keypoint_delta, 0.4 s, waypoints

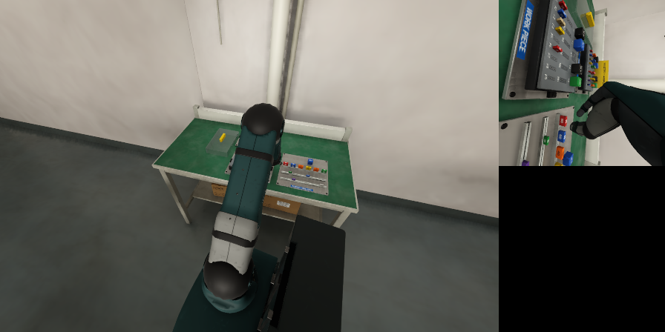R 162 706 717, 59 77 24, -39 1 92, 5, tips 15 32 124, 16 61 125, 6 44 74. Base. Head -68 46. Camera 1618, 0 72 69, 100 0 0

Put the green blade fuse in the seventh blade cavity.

R501500500498501505501501496t500500500i500500500m500500499 B623486361 E501500
